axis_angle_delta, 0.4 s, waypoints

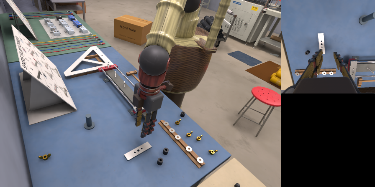R 478 501 100, -1 -2 -100, 22 -98 1, 42. Base. Camera 702 879 605, -36 -69 -63, -92 38 11

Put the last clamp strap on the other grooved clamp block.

position: 2.1 3.7 -4.5; rotation: 0.61 -0.55 0.57 1.0
base: 0.0 0.0 0.0
